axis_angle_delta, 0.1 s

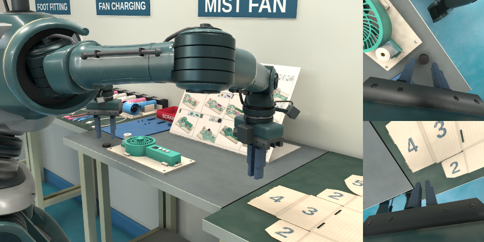R 439 -339 99, 0 0 -100, 3 -100 0, 10. L 293 264 42, 0 0 -100, -80 60 0, 39. Base. Camera -109 -980 452, 47 84 -27, 87 -49 0

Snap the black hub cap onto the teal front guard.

right position: 0.0 0.0 0.0
left position: 0.0 0.1 -1.1; rotation: 0.41 -0.70 0.59 0.1
base: 0.0 0.0 0.0
